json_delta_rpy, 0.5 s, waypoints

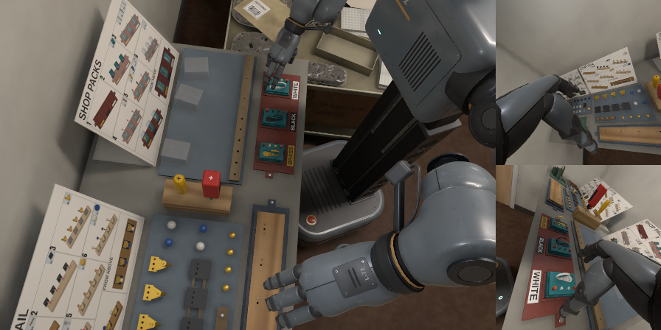R 234 -265 80, 5 6 -100, 82 56 7, 96, tips 17 -12 122, 29 106 123, 6 106 125, -13 40 66. L 500 347 557, 0 0 -100, -100 0 0, 96, tips 17 13 122, 29 -106 123, 6 -107 125, -18 -107 121. Base. Camera 628 347 1097, -17 -32 -93, -94 34 6

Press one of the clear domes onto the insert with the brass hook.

{"right": {"position": {"x": 11.0, "y": 4.0, "z": 10.9}, "rotation": {"roll": 0.8, "pitch": -0.5, "yaw": 0.0}, "grip": 0.98, "thumb": {"thumb_x": -0.1, "thumb_y": 3.6, "thumb_z": 1.1}, "index": {"index_x": -1.0, "index_y": -5.0, "index_z": 1.3}, "middle": {"middle_x": 0.0, "middle_y": -4.6, "middle_z": -1.1}, "ring": {"ring_x": -0.2, "ring_y": 0.3, "ring_z": -0.4}}, "left": {"position": {"x": 0.4, "y": -0.1, "z": 0.5}}, "base": {"forward": 0.1, "left": -0.1, "turn_left": 0.0}}
